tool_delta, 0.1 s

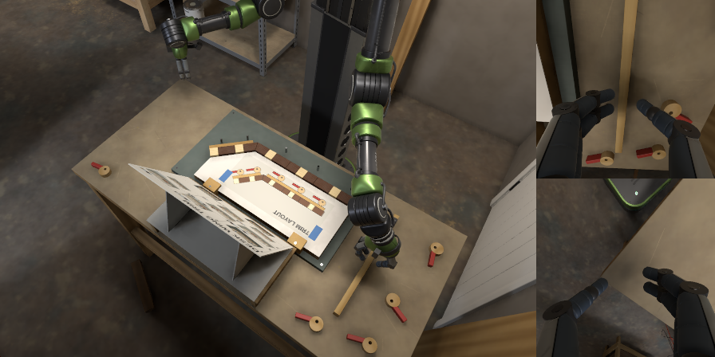R -337 1006 1139, 0 100 0, 17 0 -99, 48, tips 0 -33 146, 12 31 146, -12 32 146. L 291 1011 360, 0 100 0, 80 0 -60, 30, tips 0 24 145, 12 -23 147, -12 -23 147. Base. Camera 1094, -1 85 53, 100 1 0

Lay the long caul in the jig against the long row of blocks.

R500500500500500500499t500500500i500500500m500500500 L500497507500500500499t500500500i500500500m500500500 B500500500
